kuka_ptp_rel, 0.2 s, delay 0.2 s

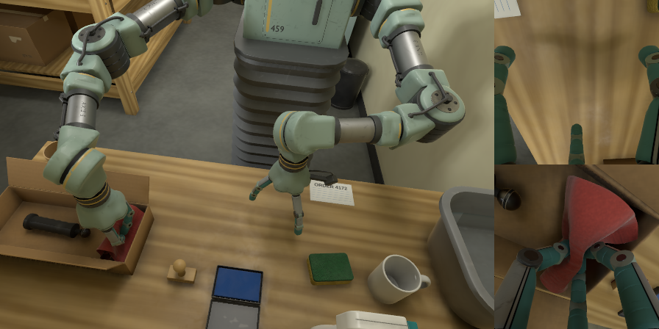R joints 76 37 -87 56 -124 94 81, 614 -350 62, 0 1 -100, 0 100 1, 8, tips 0 -12 148, 7 8 147, -9 9 147. L joints 74 15 -88 93 -143 111 66, 480 29 78, 1 5 -100, 91 41 3, 142, tips 0 82 146, 71 -41 147, -71 -41 147. Torso joints 466. Camera 890 -54 676, -66 -3 -75, -12 99 6

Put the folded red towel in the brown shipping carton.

R: PTP_REL {A1 -0.79, A2 0.16, A3 0.19, A4 -0.59, A5 0.18, A6 -0.87, A7 -0.38}
R: GRIP(0.0)
